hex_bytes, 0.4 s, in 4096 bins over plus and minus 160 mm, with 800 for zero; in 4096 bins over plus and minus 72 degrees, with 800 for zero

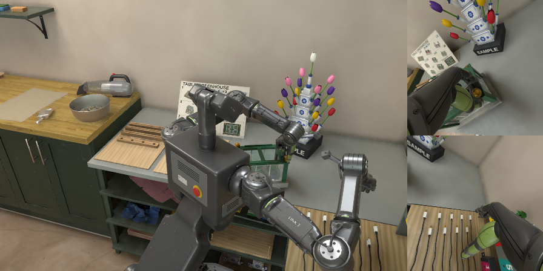R 515 811 899, 0 100 0, 74 0 67, 96, tips 15 -12 123, 21 106 124, 4 106 125, -13 107 122, -28 104 102. L 370 896 1247, 1 100 0, -1 0 -100, 28, tips 15 -25 125, 24 -68 125, 6 -69 125, -10 -40 66, -22 -39 60. Base. Camera 1065, -1 53 85, 100 1 0

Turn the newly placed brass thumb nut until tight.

8068057FF8008008000008008008008008008008008008008008008008008008007FC8058077FE7FC77DB2F800800800800800800800800800800800800800800800800800800
